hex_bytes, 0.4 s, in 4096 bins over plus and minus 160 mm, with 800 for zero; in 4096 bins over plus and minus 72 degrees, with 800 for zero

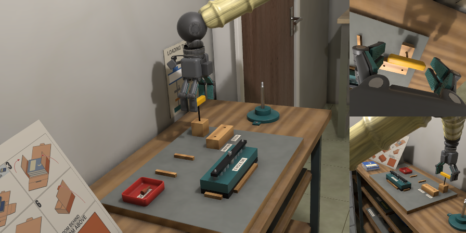R 29 447 1263, 0 100 0, 50 0 87, 104. Base. Camera 568, -3 36 93, 100 10 0

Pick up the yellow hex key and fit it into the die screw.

8008018068008008006D1800800800
